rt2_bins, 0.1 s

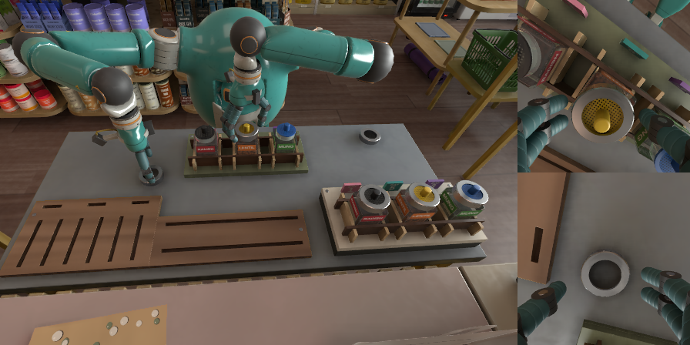R 455 -259 51, 0 1 -100, -95 -32 0, 78, tips 0 -48 145, 12 47 147, -12 47 147. L 400 4 117, 1 -1 -100, -51 86 -1, 74, tips 0 46 145, 12 -45 147, -12 -45 147. Base. Camera 941 -35 595, -63 9 -77, 10 99 4

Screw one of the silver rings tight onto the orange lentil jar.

0 128 128 128 128 128 128 97 128 128 128 128 128 128 128 128 128 128 128 128 128 129 168 105 128 128 128 128 128 128 128 128 128 128 128 128
